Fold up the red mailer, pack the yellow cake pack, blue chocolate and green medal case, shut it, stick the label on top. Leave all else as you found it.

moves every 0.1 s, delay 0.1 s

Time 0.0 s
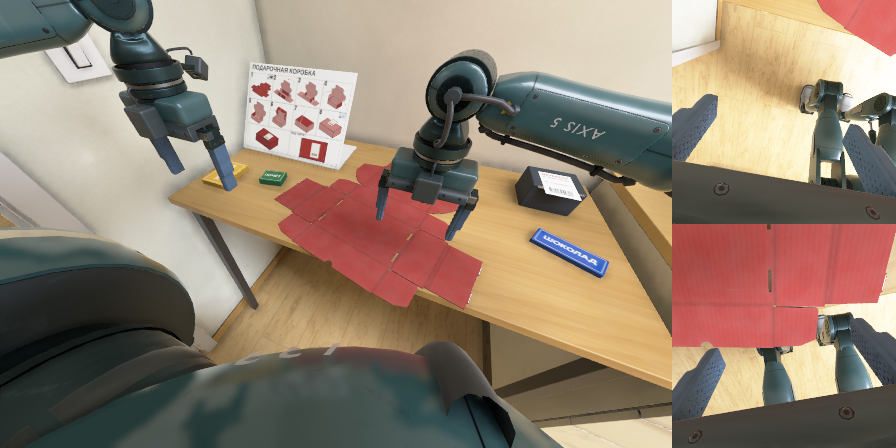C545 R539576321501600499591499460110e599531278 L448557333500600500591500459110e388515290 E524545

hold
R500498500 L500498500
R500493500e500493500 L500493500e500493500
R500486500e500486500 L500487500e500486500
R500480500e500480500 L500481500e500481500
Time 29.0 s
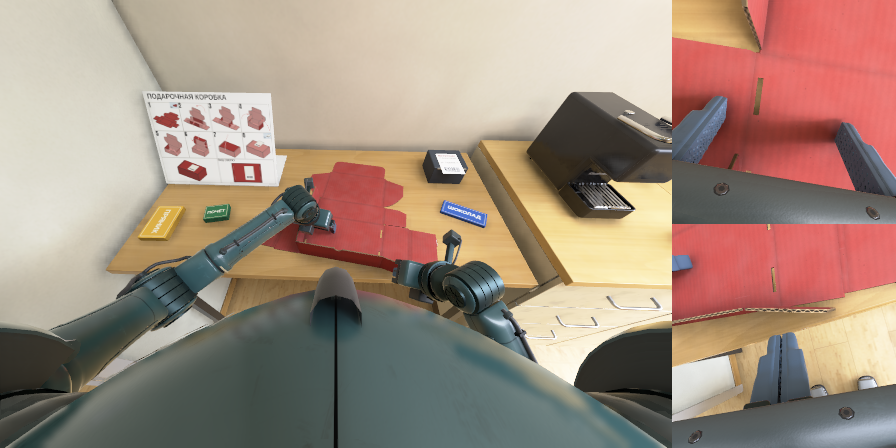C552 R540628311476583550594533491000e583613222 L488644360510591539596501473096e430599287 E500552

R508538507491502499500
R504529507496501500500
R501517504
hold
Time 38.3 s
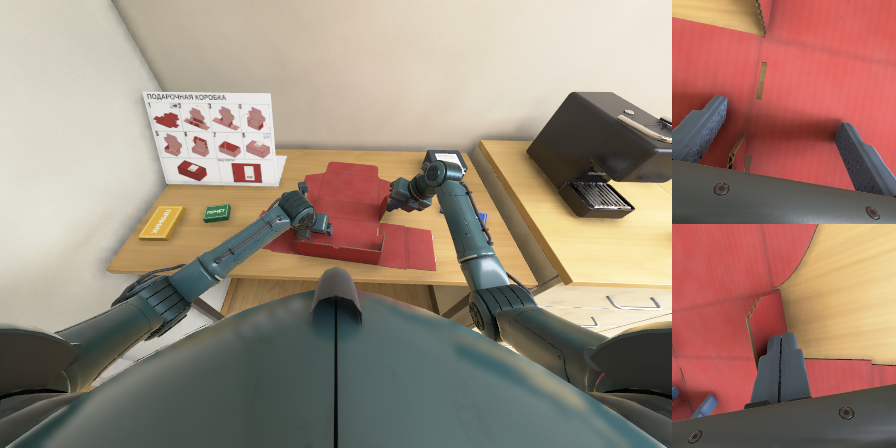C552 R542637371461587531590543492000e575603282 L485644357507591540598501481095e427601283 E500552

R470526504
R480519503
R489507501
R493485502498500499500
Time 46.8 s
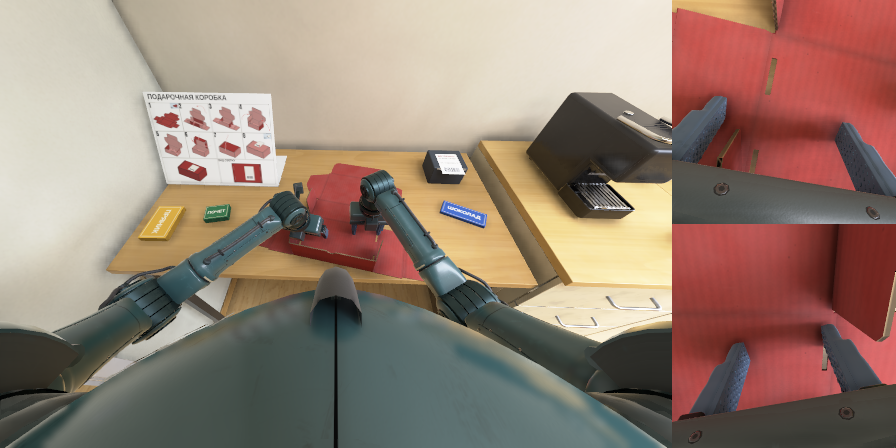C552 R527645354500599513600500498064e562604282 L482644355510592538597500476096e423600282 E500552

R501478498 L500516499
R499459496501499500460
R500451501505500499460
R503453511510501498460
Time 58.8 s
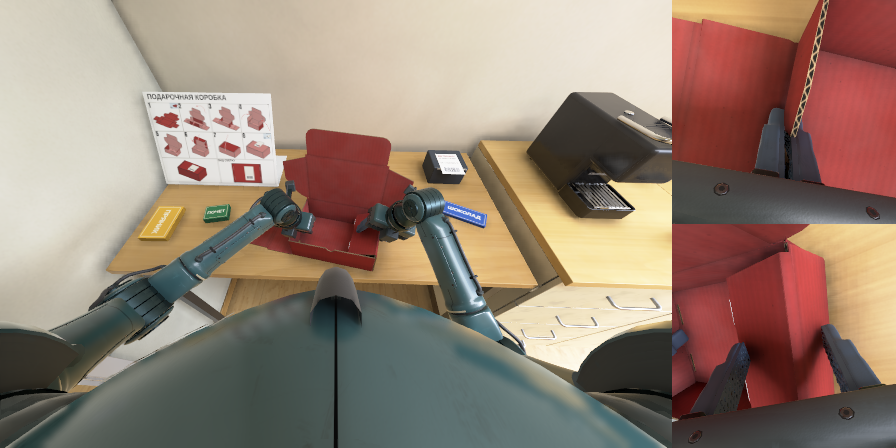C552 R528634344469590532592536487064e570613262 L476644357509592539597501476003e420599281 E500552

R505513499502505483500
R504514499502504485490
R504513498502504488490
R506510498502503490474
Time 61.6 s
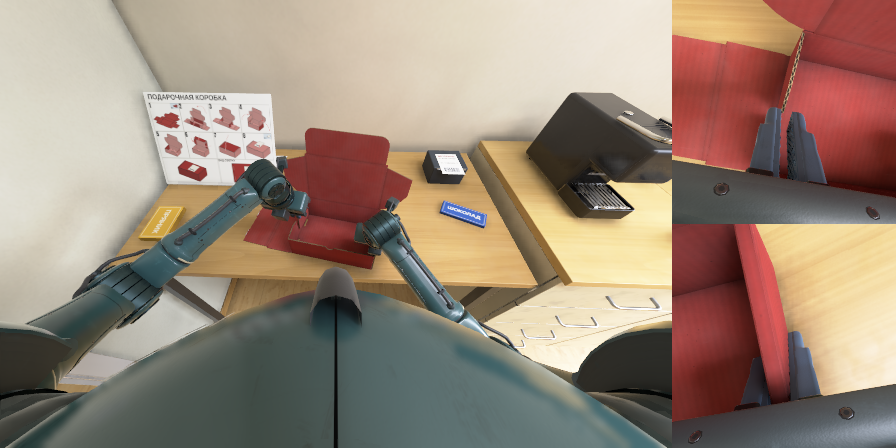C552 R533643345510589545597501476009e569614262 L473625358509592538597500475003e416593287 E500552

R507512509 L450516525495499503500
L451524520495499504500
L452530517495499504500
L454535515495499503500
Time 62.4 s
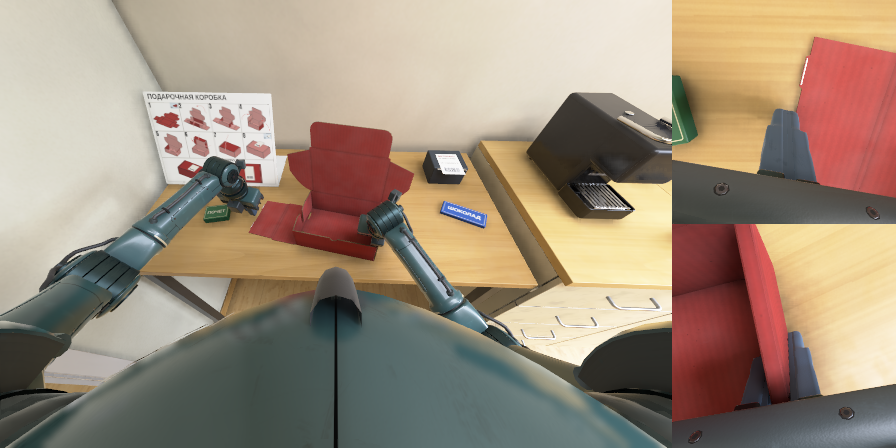C552 R535643350510589545597501476009e570613265 L435642373502597525597505477000e410587288 E500552

L501501501
L500503501
L498510503
L497517504
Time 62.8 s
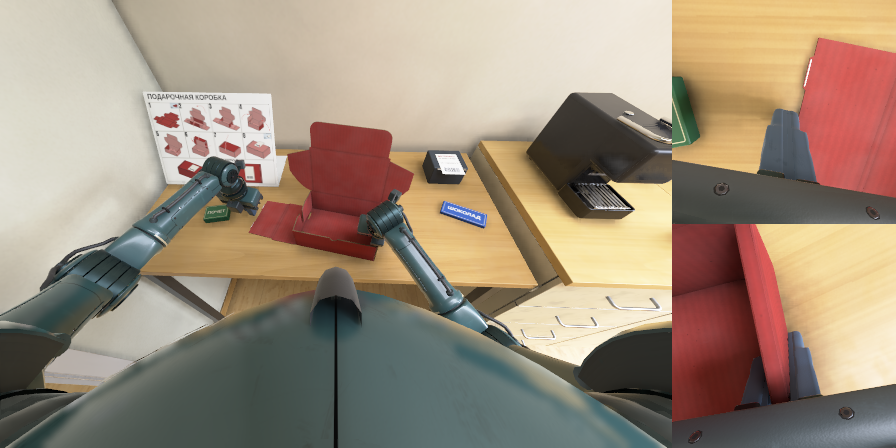C552 R535643350510589545597501476009e570613265 L435642373501597526597505477000e411587288 E500552

L498514503
hold
hold
L504505500
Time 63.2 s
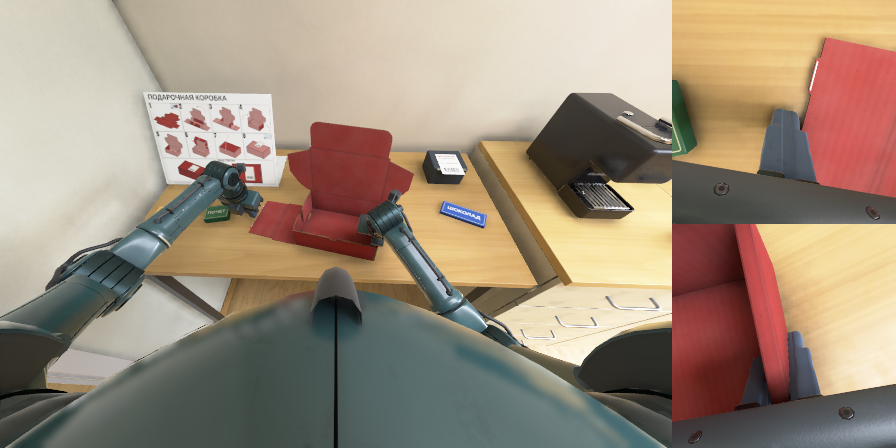C552 R535643351510589545597501476009e569613266 L434645374502597526597504477000e412588289 E500552

L509502499
L511499499
L507496500500500499500
L504493501499501494500
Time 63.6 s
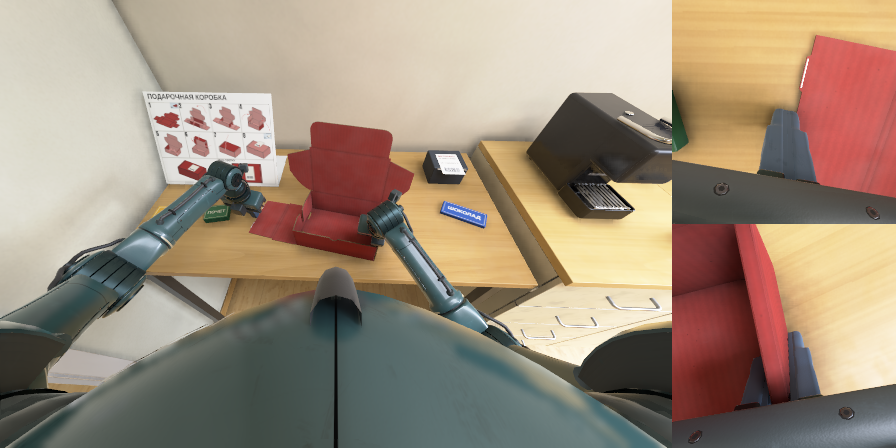C552 R535643350510589545597501476009e570613265 L436645373501597525597505477000e412588288 E500552

L505491501497503489500
L506491501497504487500
L507490501497504486500
L508490500496504486500
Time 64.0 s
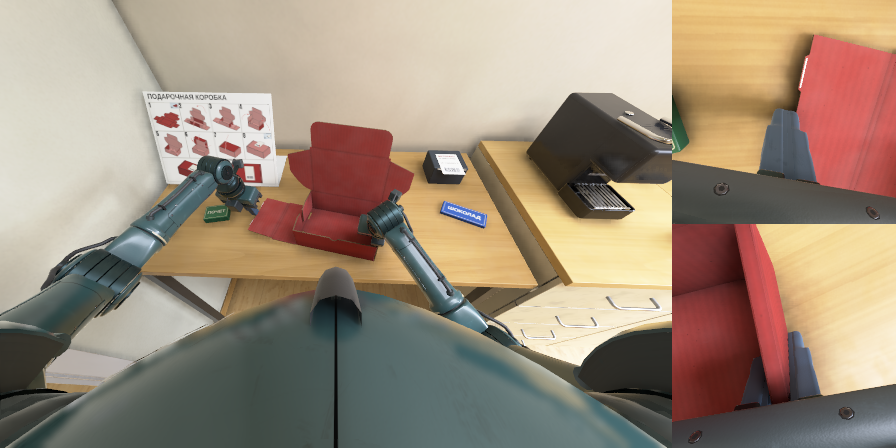C552 R535643350510589545597501476009e570613265 L437641373513596523596493474000e411587288 E500552

L509490499496504486500
L511490499496504486500
L513490498496504486512
L516493498497503488500
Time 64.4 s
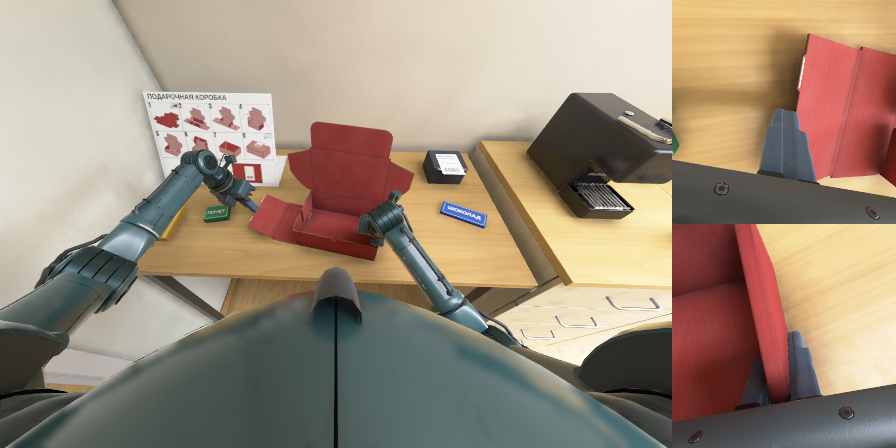C552 R535643350510589545597501476009e570613265 L439636373533593517592473470000e411586289 E500552

L519497497497503491524
L523498496
L525500495498501497521
L522500496
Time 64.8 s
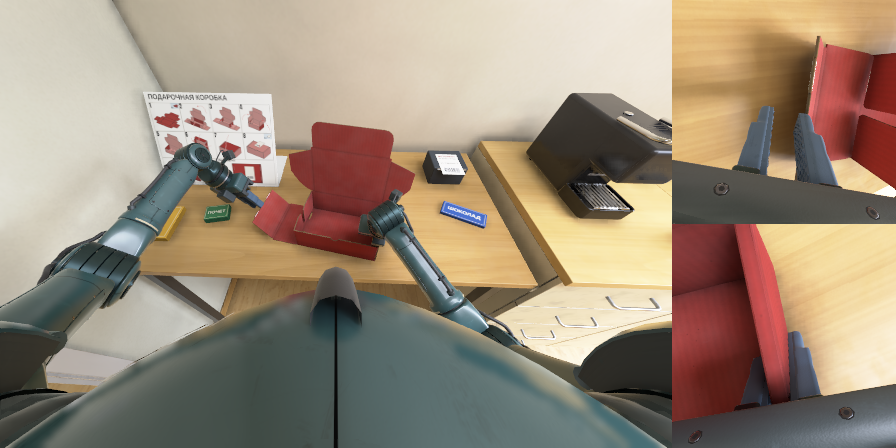C552 R536643351511589544597500476010e570613266 L443632372544589513587461468024e412586291 E500552

L514492499500501498516
L514489499499501497500
L516488499498501495516
L521486498498502494500e501497503
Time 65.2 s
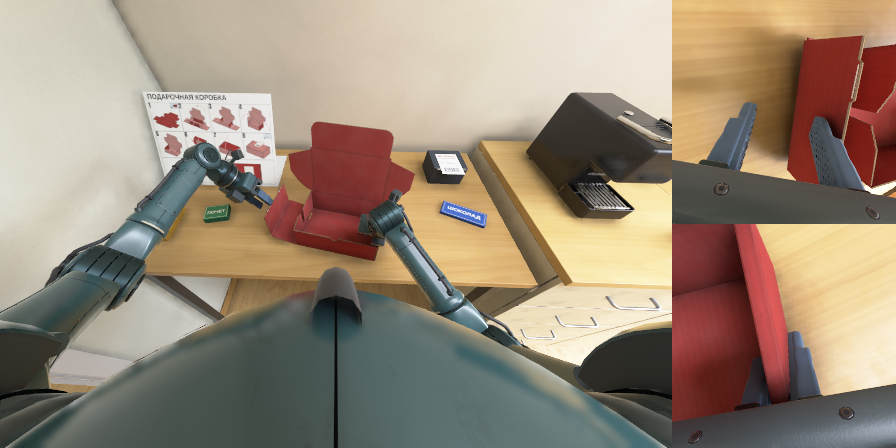C552 R536643350511589544597501476009e570613265 L451630371547587512585459468048e413587290 E500552

L527486497498502493500e504499503
L538489495497502491500
L547495493495503489500
L544502493496502491500
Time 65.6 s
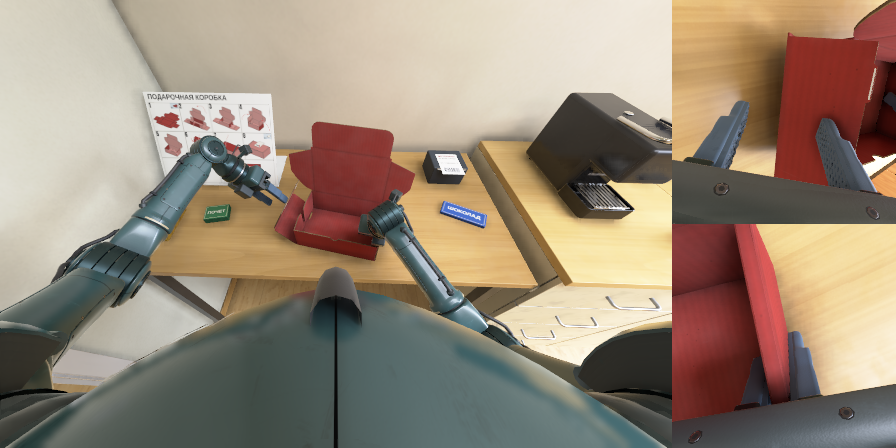C552 R536643350511589544597500475009e570613265 L462624369556582508579449467060e415587292 E500552

L535506494498501494500
L527507495
L522508496500499501503
L517509497501499504500
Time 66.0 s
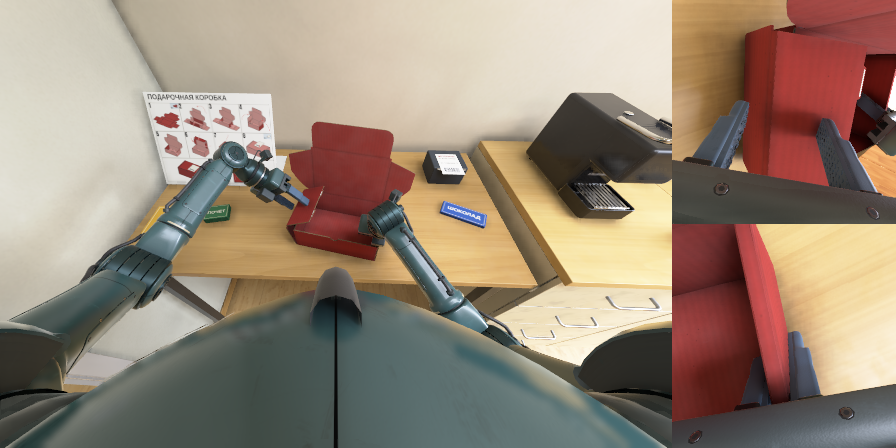C552 R536643350511589544597500475009e570613265 L478624365564576503573440467060e422591292 E500552

L511509499501499505500
R501512502501500499500 L506512500502498509500
L504514500504497513494
L502516500505496516500
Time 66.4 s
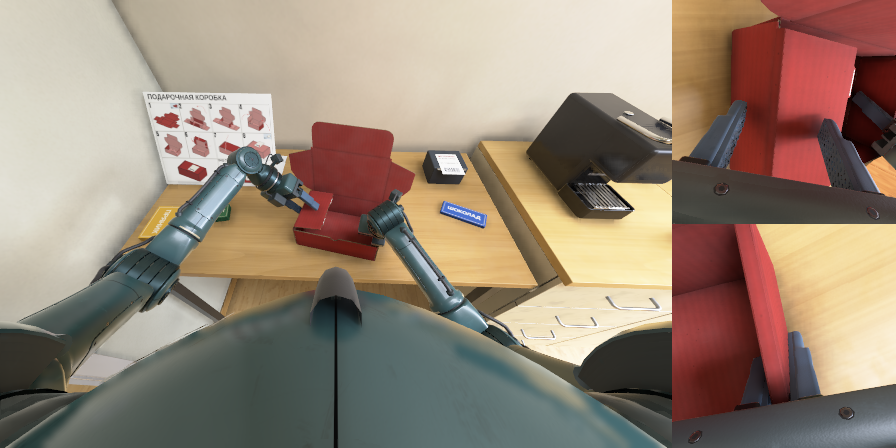C552 R536643350511589544597500475009e570612266 L483628364558581506578447467063e424592291 E500552

L499517500506495517490
L498517500507495518500
L496515501508495517487
L495514502509495515500
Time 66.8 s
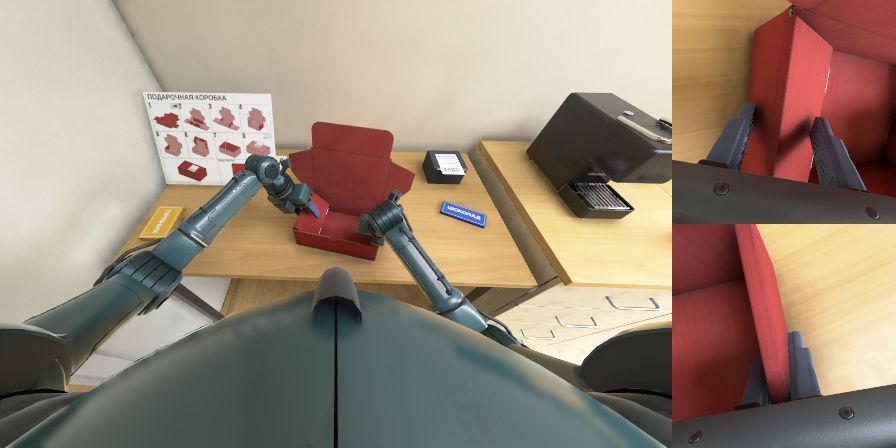C552 R536643351511589544597500475009e569612266 L483634364536592517590470469048e424593291 E500552

L494514502509496512490
L493513502508496509487
L492510502507497508480
L492508503506497506500
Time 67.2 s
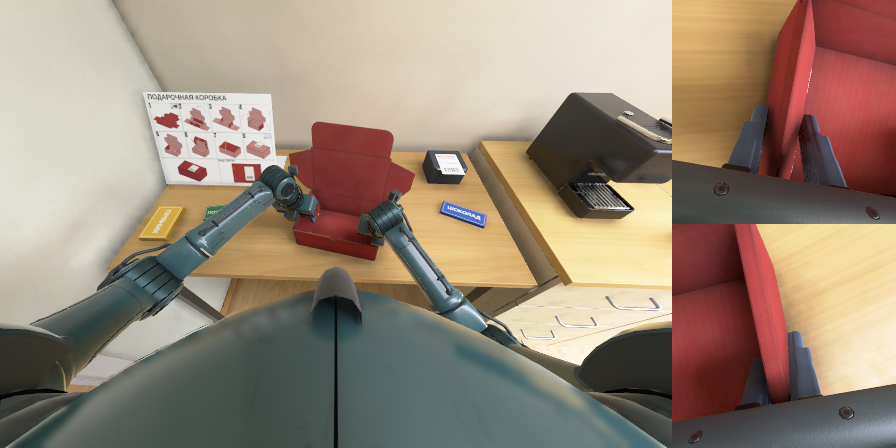C552 R536643351511589544597500475009e569612266 L480638364517593531596492473026e424595289 E500552

L492506503505498503490
L494505504506499501500
L496506506507499500495
L496511506505499499500
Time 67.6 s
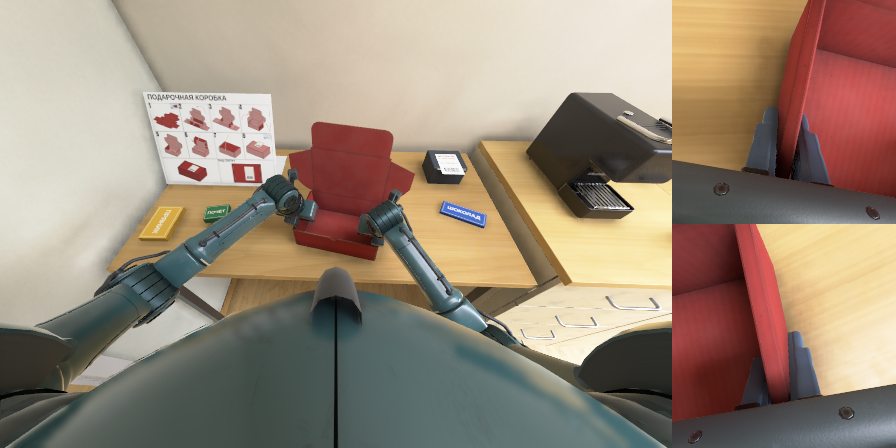C552 R535643351511589544597500475009e569612266 L479639364511591541597499475011e422596287 E500552

L497516505
L497521503
L497525503
L497522501
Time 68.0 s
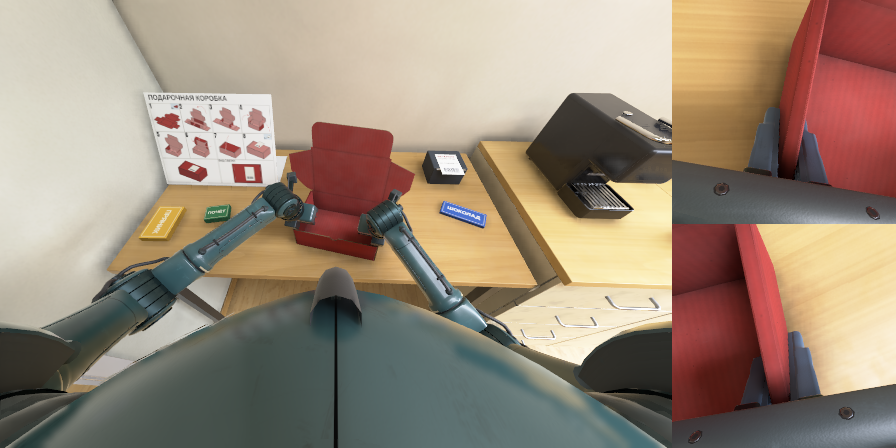C552 R535643351511589544597500475009e569612266 L478641366512588547597500475010e422598285 E500552

L497520501
hold
hold
hold
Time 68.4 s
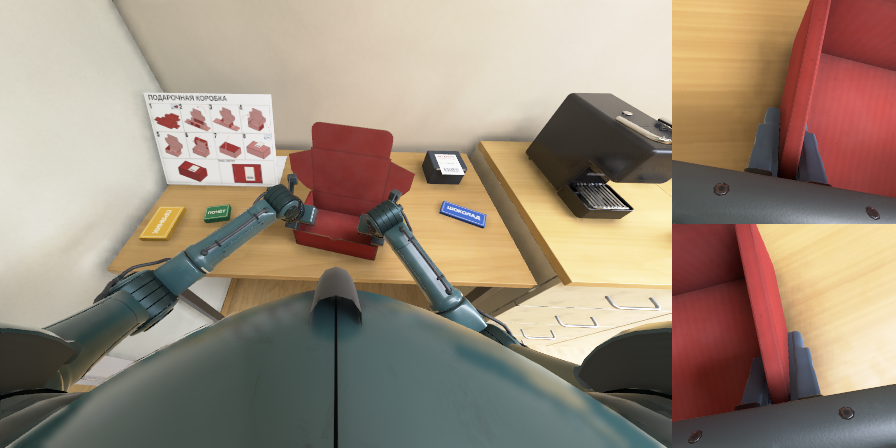C552 R535643351511589544597500475009e569612266 L478642366511588547597501476009e422598285 E500552

L497522501
L497524501
L497524501
hold
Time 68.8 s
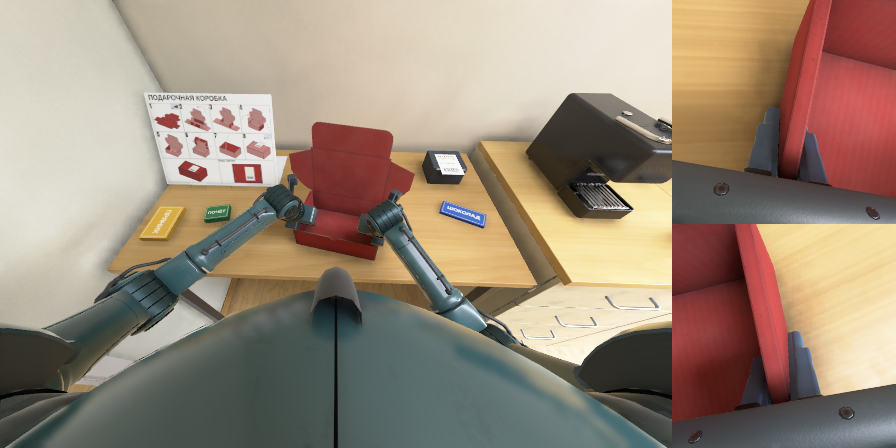C552 R535643351511589544597500475009e569612267 L478643366511588546597500476010e422598285 E500552

hold
hold
hold
R499503503501500499523 L498508503499501500523
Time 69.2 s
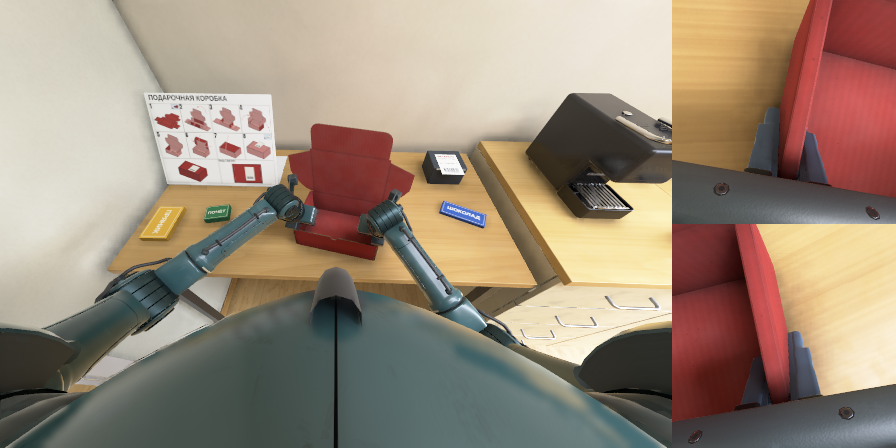C551 R535643351511589544597500475009e569612267 L478643366511588546597500476009e422598285 E500552

R498493504501501499500 L499492505e496494506
R497477502502501500500 L499475503
R497463497 L499461498
R498458494 L498458494
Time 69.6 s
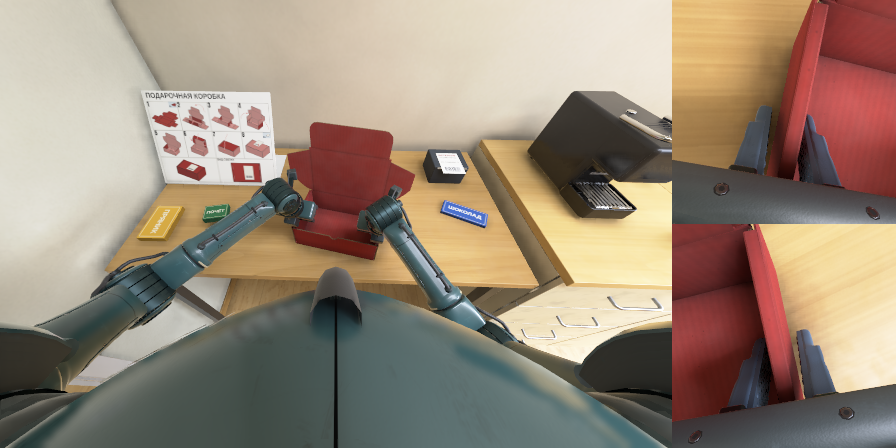C552 R535639350512589544597500474028e568612266 L478638365511589544597500475027e421595285 E500552

R501462495500498500540 L494461495500500500540
R519474502498489499540e521492510 L474474497498499500540
R540487509496478498540 L453486499497498500540
R549494513494470498534 L443493500497497500540
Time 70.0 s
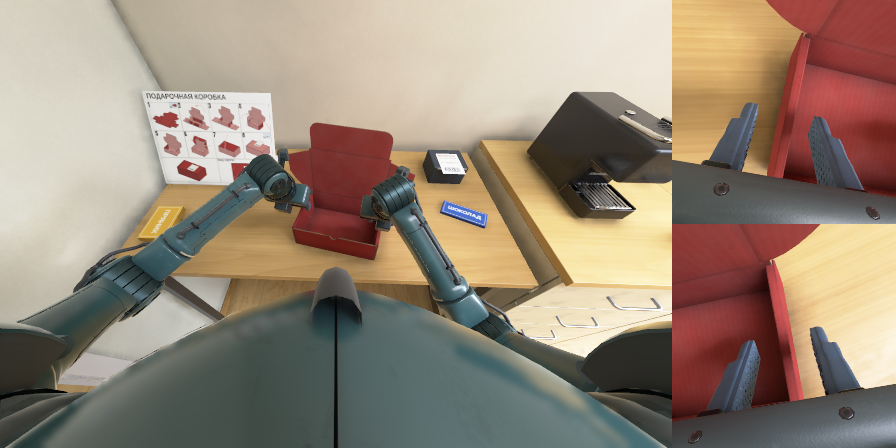C552 R537623349509589545598499481050e571610270 L474622363511589544597500475050e416592287 E500552

R549495514494466498500 L441495501496496501540
R547496514494466498500 L441497501495495501540
R546497514494466498500 L441500501495495501533
R546499515494465498500 L441505502495496501500
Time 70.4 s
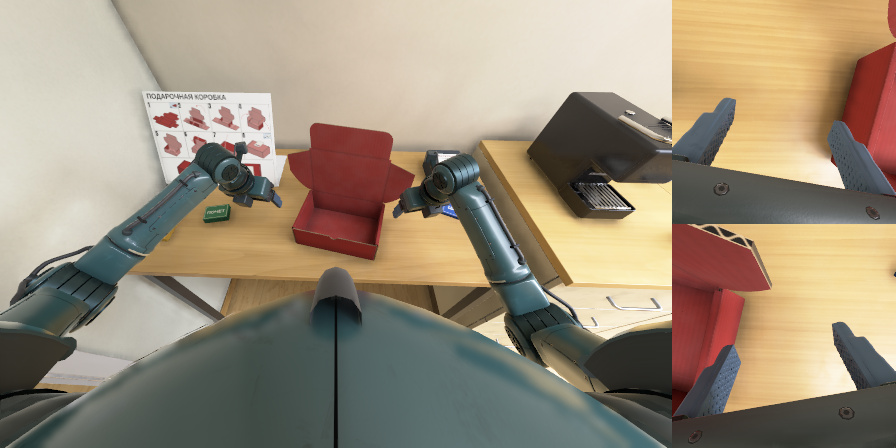C552 R558621355493593537596496528084e591603273 L449619363509591540598499481086e402587281 E500552

R546501516494465497500 L441508503495496501500
R545503517494465497500 L442510503496495501500
R545505517495467497500 L443511503496495501500
R549509518497474498500 L442511502495496501500e487488495
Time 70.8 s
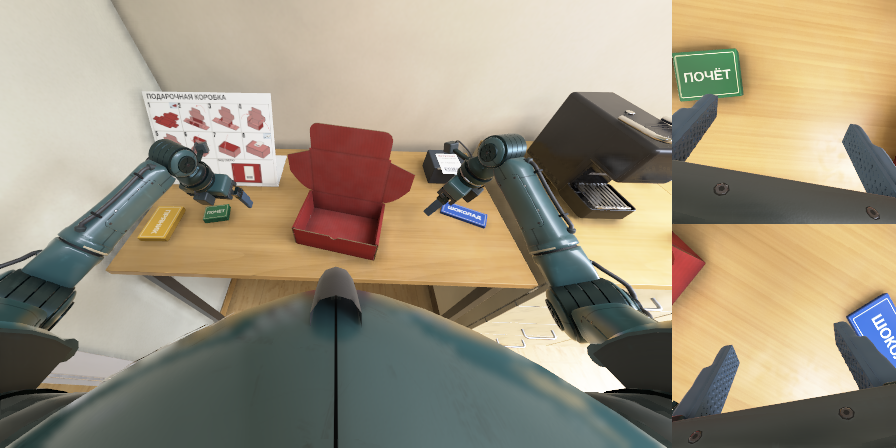C552 R578621362481596521570498571084e603591280 L424621364505594534599499488110e394582276 E500552

R553514520498483499500 L443509502495496501500
R550516519498492499500 L449506501497496501500
R544516518 L455504500498496501500
R535514515 L456504499498496501500
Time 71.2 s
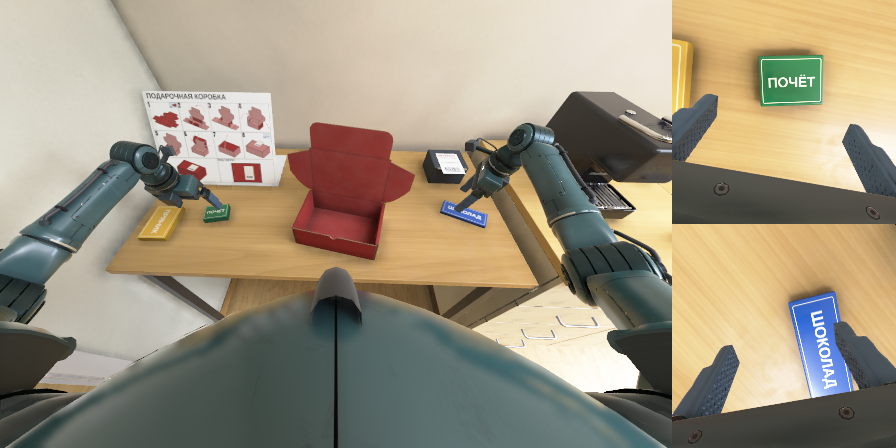C552 R599626370478597512548501588084e604580289 L400625364503596529600499494110e389577274 E500552

R520509508500500499500 L450504499497497501500
L444503499497497501500
R500502500 L442503499497498501500
L449503500
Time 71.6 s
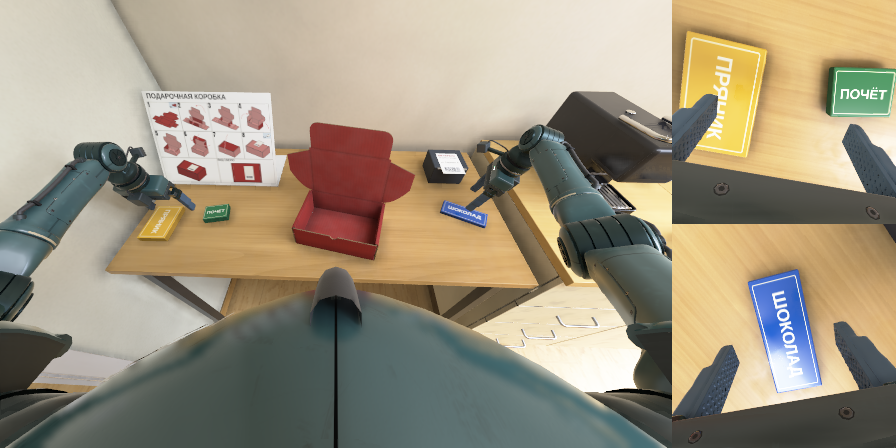C552 R609629374478597511548501588084e602573295 L379626364501597525600500499110e388574276 E500552

L472502500
L491500500
hold
hold
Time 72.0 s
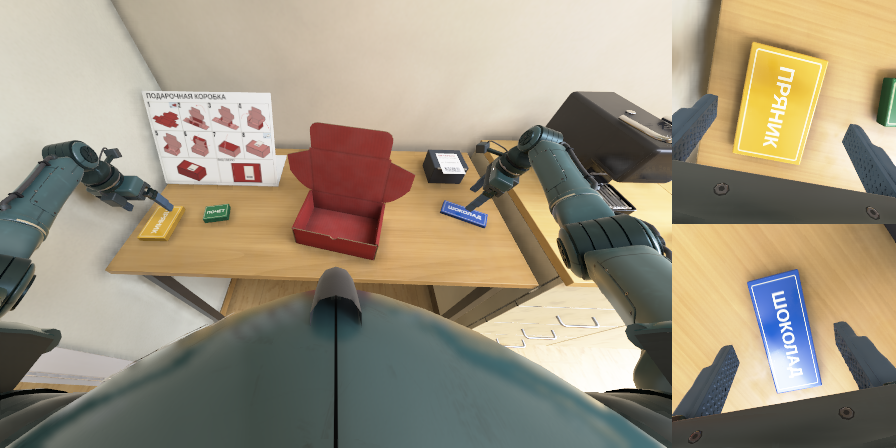C552 R609629374479597511548500588084e602574295 L365626364501597524600500499110e389571279 E500552

hold
hold
R500499499 L501500499
hold
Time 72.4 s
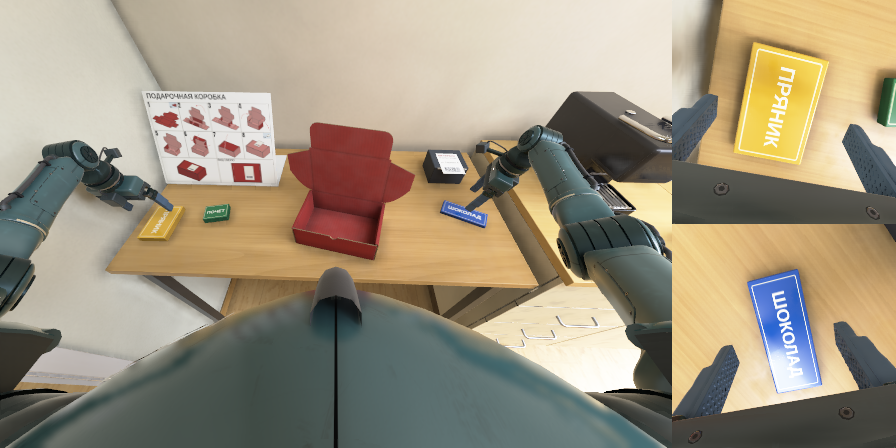C552 R609630374479597511548500588084e602574295 L365626364500597524600500499110e389571279 E500552

hold
L500500500
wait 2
L500508500
L500518500500501500500
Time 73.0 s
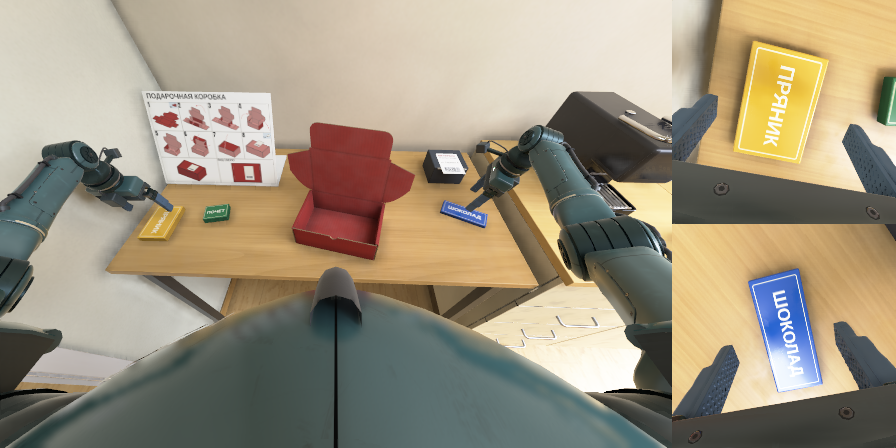C552 R609629373479597511548500588084e602574294 L365626363500597524600500500110e389571279 E500552

L500525500
L498526500
L499526500
L500526500500500500479
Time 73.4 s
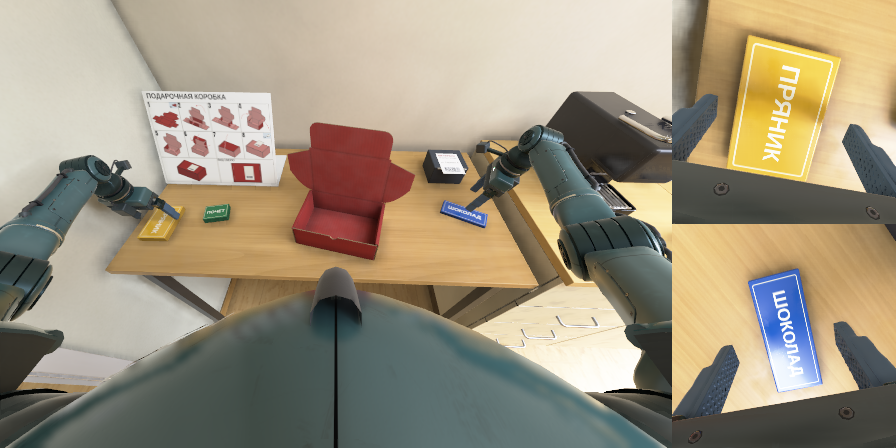C552 R609629373479597511548500588084e602574294 L365637364500597524600500499110e392574281 E500552

L501520500
L500511500
hold
L500501500
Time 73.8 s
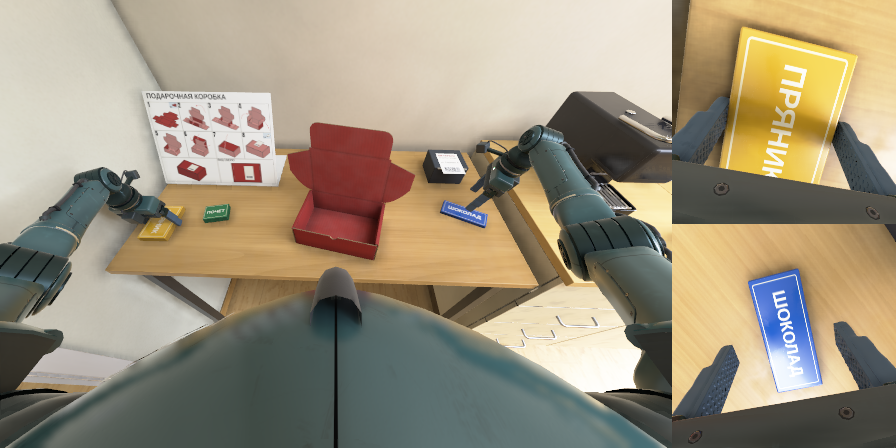C552 R609629373479597511548500588084e602574294 L365644364500597524600500499089e395576283 E500552

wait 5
L499499500
hold
hold
hold
L500500500500500500496
hold
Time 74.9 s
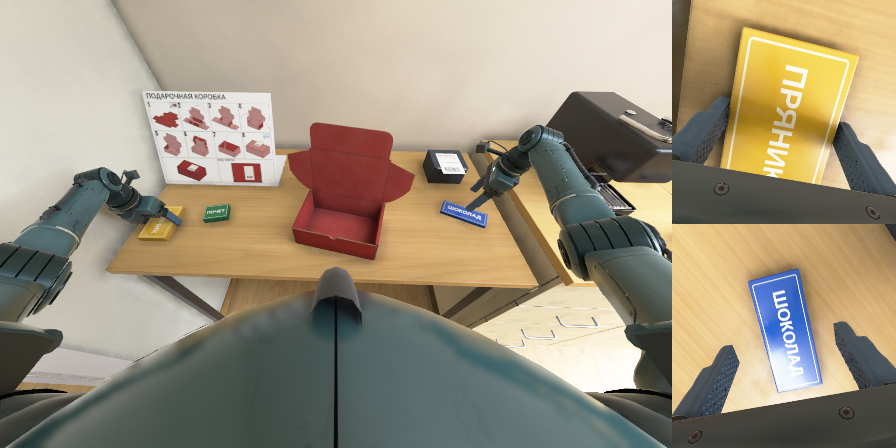C552 R609629373479597511548500588084e602574294 L365644364500597524600500499089e395576283 E500552

L500500500500500500496
L500500500500500500496
hold
L500500500500500500496
L500500500500500500505
hold
L500495500
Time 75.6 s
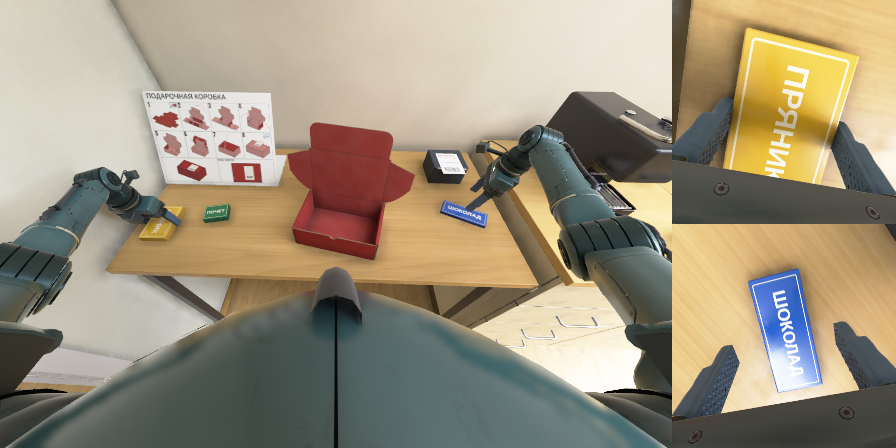C552 R609629373479597511548500588084e602574294 L365644364500597524600500499083e395576283 E500552

L500482500
L507470500500503500500
L529471496500513500500
L550478493500521500500e485501478
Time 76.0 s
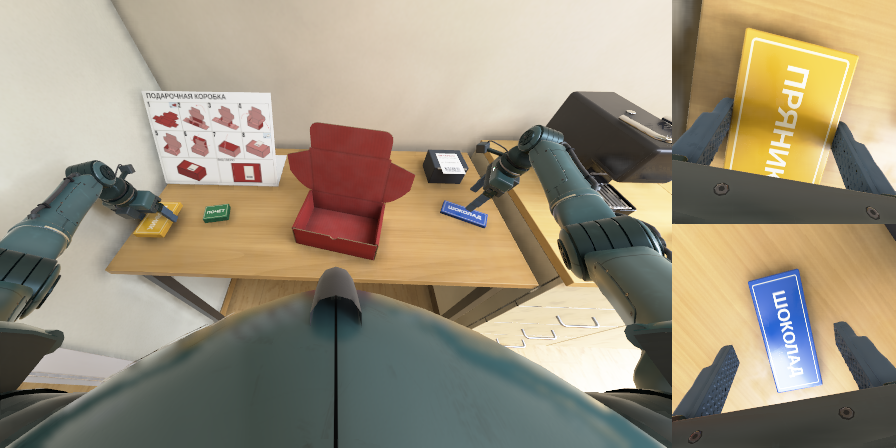C552 R609629373479597511548500588084e602574294 L366637364501597524600500497082e392575281 E500552

L559482491500525499500
L561482491500526499500
L562482491500526499500
L561482492499526499500
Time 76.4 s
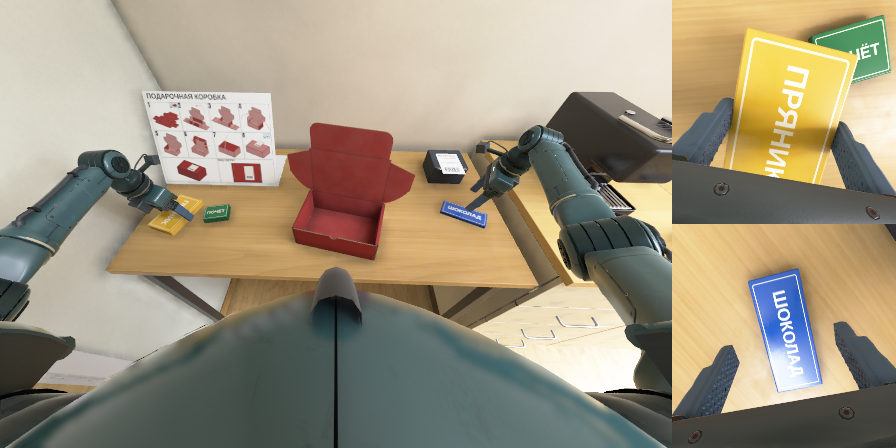C552 R609629373479597511548500588084e602574294 L389629360508597522593501463082e387575273 E500552

L561482493499526499500
L562482494500526499500
L561483494500526499500
L560484495500526499500
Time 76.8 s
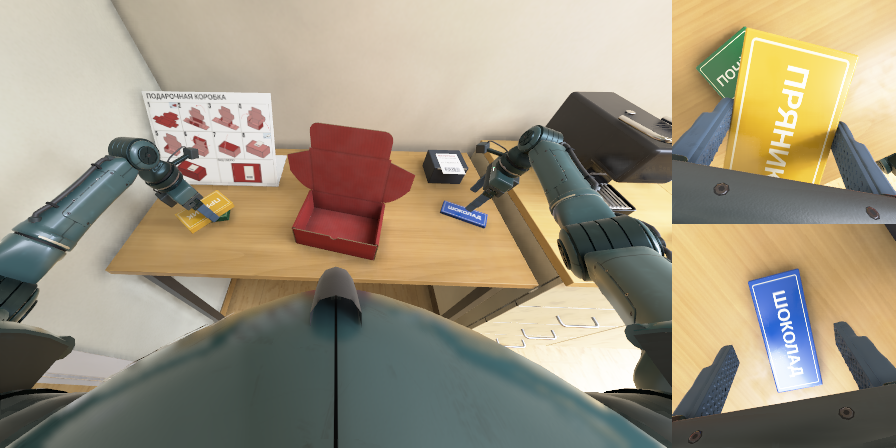C552 R609629373479597511548500588084e602574294 L415621357516597517573500431082e389576275 E500552

L561485497501526499500
L562487498503525499500
L562487499504525499500
L561487499505525499500
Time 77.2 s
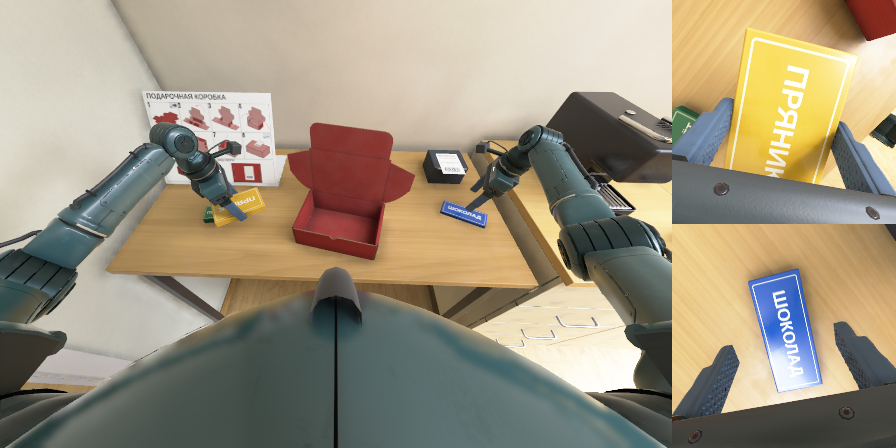C552 R609629373479597511548500588084e602574294 L441615355522597511542501409082e397578283 E500552

L561487499505525499500
L561490498506525500500
L561494499506525500500
L562501499504524500500
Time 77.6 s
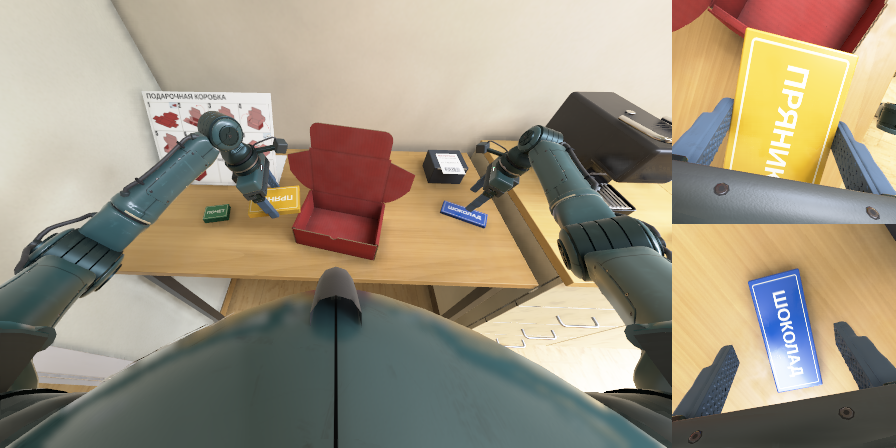C552 R609629373479597511548500588084e602574294 L467611355526596509506508401082e408579293 E500552

L560509500499519502500
L558516500495513503500
L557521500492507502500
L549520500492502502500
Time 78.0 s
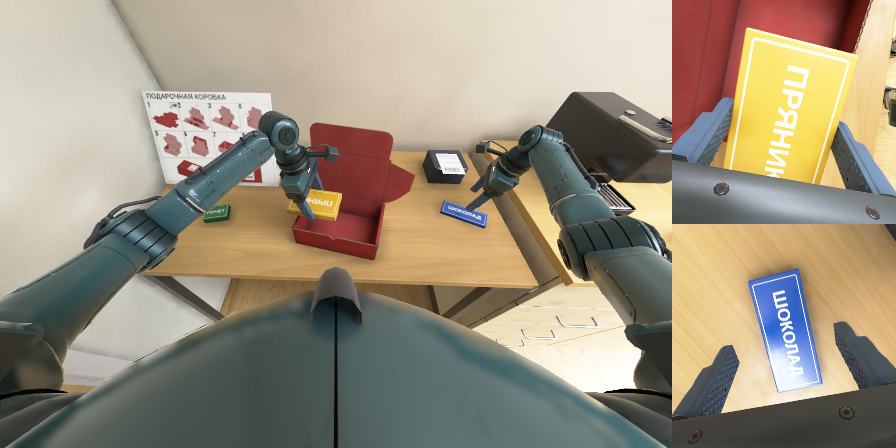C552 R609629373479597511548500588084e602574294 L492614355525597501477507403082e428579302 E500552

L528512500495500501500
hold
hold
hold
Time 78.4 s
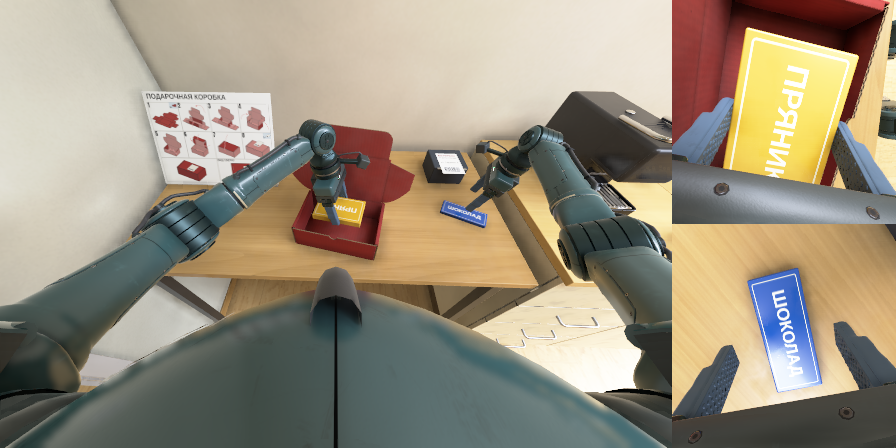C552 R609630373479597511548500588084e602574294 L506620355523597493475499403082e442578306 E500552

hold
L500519500
L500538500
L500547499
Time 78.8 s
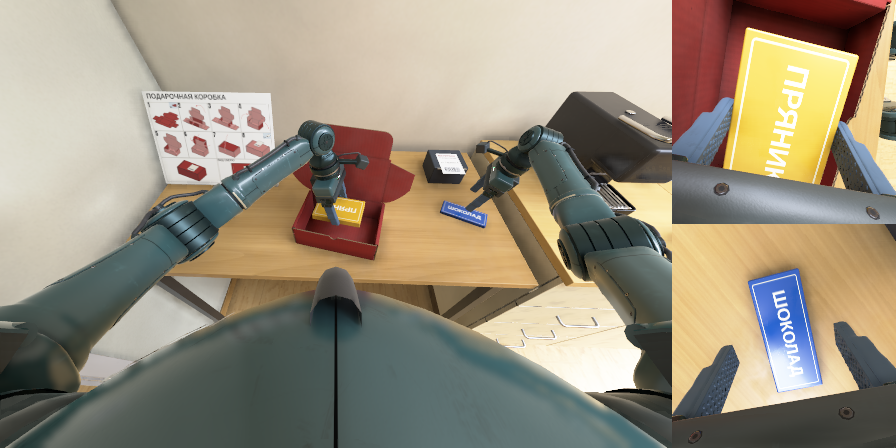C552 R609629374479597511548500588084e602574294 L505622355523597493475499403082e442579305 E500552

L500542499
L499533499
L500522499500499500516
L500509500
